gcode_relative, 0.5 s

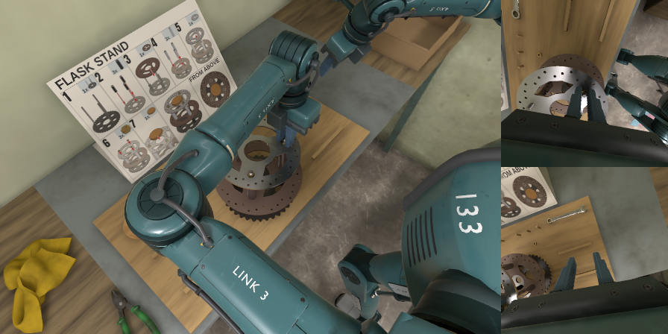R 460 -272 213, 37 -3 -93, -10 -99 -1, 32. L 414 -55 191, 0 1 -100, -100 -3 0, 12. Base. Camera 186 280 724, 38 -37 -85, -74 -67 -3

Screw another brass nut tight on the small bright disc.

T2 G91 G1 X-0.4 Y-0.1 Z-0.4 A-0.2 B-0.2 C-59.3 S0.0
